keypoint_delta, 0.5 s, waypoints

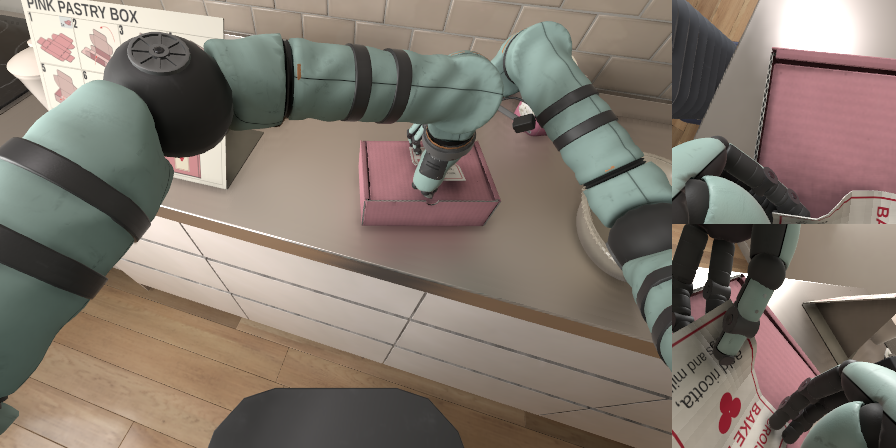R 179 399 455, 0 99 11, -100 -1 4, 32, tips 12 17 104, 18 61 105, 3 61 105. L 169 386 376, 43 66 62, 35 -75 56, 7, tips 13 -27 105, 18 -44 105, 3 -49 106. Base. Head 0 49. Camera 489, 0 82 57, 100 0 0

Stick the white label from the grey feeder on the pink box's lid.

R501507501497500499506501498t500501500i500501500m500499500 L502495473512476516490522482t500512500i499477498m501487499 B500500500
